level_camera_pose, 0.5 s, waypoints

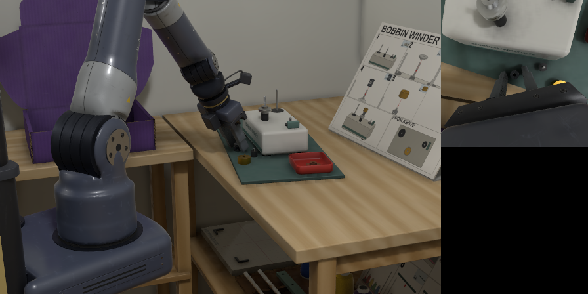R 28 511 1632, 36 88 30, 63 1 -78, 33. Base. Camera 1337, -1 30 95, 100 2 0
R507628658536588530563501422033 B500500500

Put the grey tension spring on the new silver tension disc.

R507628658536588530563501422000
